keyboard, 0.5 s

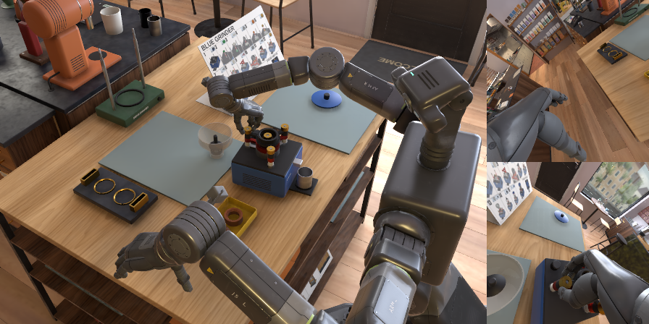R -9 958 1195, 0 100 0, 81 0 59, 20, tips 15 28 124, 23 64 125, 6 64 124, -10 43 55, -22 41 51. L -170 734 497, 0 100 0, 90 0 -44, 96, tips 15 12 123, 21 -106 124, 4 -106 125, -13 -107 122, -28 -104 102. Base. Camera 1142, -2 68 73, 100 2 0

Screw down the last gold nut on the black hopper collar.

R> d1 k1 q54 l1 z4 thumb 0 -3 0 index 0 2 0 middle 0 3 0
